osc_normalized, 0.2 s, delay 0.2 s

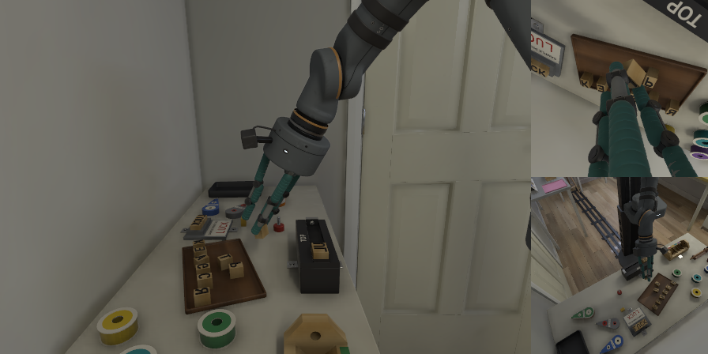R 616 -215 95, 48 -10 -87, -86 16 -49, 30. Base. Camera 459 311 320, 24 -94 -25, -97 -24 -4

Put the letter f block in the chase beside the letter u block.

[-0.055, 0.013, 0.016, -0.008, 0.016, 0.241, 0.60, 0.000, 0.000, 0.000]
